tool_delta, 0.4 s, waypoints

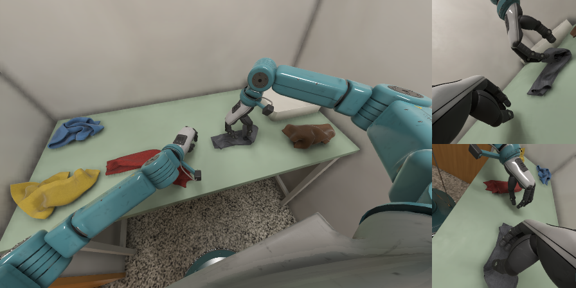R 96 429 381, 37 93 -4, -92 37 11, 30, tips 15 24 124, 21 69 125, 4 69 125. L -85 456 364, 9 87 49, -16 50 -85, 8, tips 15 -35 124, 21 -58 125, 4 -58 125. Base. Head -22 52. Camera 1304, 0 79 61, 100 0 0

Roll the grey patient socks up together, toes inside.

R491488496466500501501t500500500i500500500m500499500 L500500500500500500499t500500500i500500500m500500499 B500500500 E501500
